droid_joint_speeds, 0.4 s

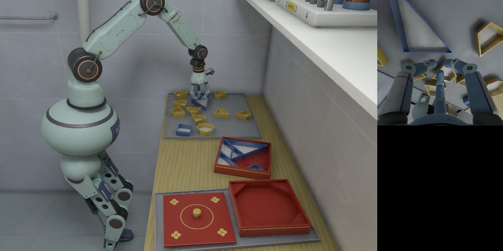R joints -28 41 95 -3 33 114, 479 269 86, 7 6 -100, 10 -99 -5, 18, tips 0 -17 146, 14 9 146, -14 9 147. Torso joints 304. Base. Camera 392 -1236 773, 2 87 -50, 100 -1 1

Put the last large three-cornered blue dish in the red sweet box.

[-0.23, 0.14, -0.13, -0.11, -0.01, 0.36, 0.88, 0.000, 0.000, 0.000, 0.000, 0.000, 0.000, 0.000, 0.000, 0.000, 0.000, 0.000, 0.000, 0.000]
